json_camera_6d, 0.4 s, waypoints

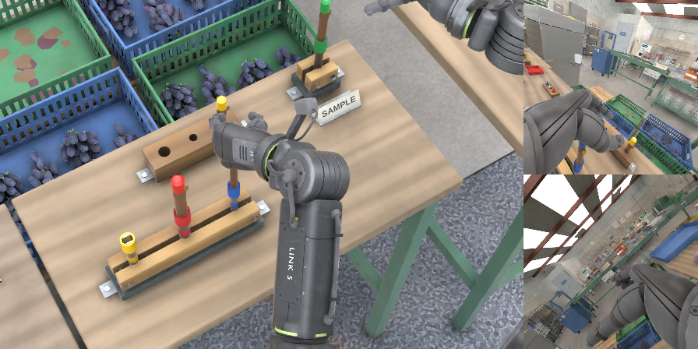R 134 -247 1055, -100 5 0, -4 -87 49, 81, tips 13 -10 103, 18 89 104, 3 90 105, -11 90 102, -24 88 86. L -34 -81 1189, 0 -42 91, 100 -1 0, 18, tips 12 -19 104, 11 -63 106, 5 -36 62, -8 -34 55, -18 -33 50. Camera 1238, 2 -50 -87
{"right": {"position": [0.134, -0.247, 1.055], "rotation": [-0.027, -0.492, -0.870, -0.045, -0.869, 0.492], "gripper": 0.081, "thumb": [0.013, -0.010, 0.103], "index": [0.018, 0.089, 0.104], "middle": [0.003, 0.090, 0.105], "ring": [-0.011, 0.090, 0.102], "little": [-0.024, 0.088, 0.086]}, "left": {"position": [-0.034, -0.081, 1.189], "rotation": [-0.005, -0.908, -0.419, 1.000, -0.006, 0.001], "gripper": 0.018, "thumb": [0.012, -0.019, 0.104], "index": [0.011, -0.063, 0.106], "middle": [0.005, -0.036, 0.062], "ring": [-0.008, -0.034, 0.055], "little": [-0.018, -0.033, 0.050]}}

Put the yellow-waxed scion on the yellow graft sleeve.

{"right": {"position": [0.134, -0.247, 1.056], "rotation": [-0.027, -0.491, -0.871, -0.045, -0.869, 0.492], "gripper": 0.081, "thumb": [0.013, -0.010, 0.103], "index": [0.018, 0.089, 0.104], "middle": [0.003, 0.090, 0.105], "ring": [-0.011, 0.090, 0.102], "little": [-0.024, 0.088, 0.086]}, "left": {"position": [-0.054, -0.128, 1.280], "rotation": [-0.013, -0.897, -0.441, 0.999, -0.029, 0.029], "gripper": 0.017, "thumb": [0.012, -0.019, 0.104], "index": [0.012, -0.060, 0.105], "middle": [0.005, -0.037, 0.063], "ring": [-0.008, -0.034, 0.055], "little": [-0.018, -0.033, 0.050]}}
